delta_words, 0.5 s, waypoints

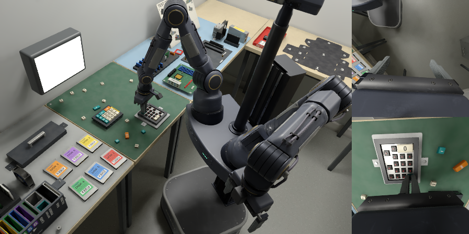R -50 1004 1016, 0 100 0, -49 0 -87, 5. L 256 696 353, 0 100 0, 42 0 -91, 110. Base. Camera 1054, 8 71 70, 99 -11 0

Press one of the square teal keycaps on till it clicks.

R left 4 up 12 away 2 tipaway 0 open 25 L left 1 down 1 away 1 tipaway 0 B500500500
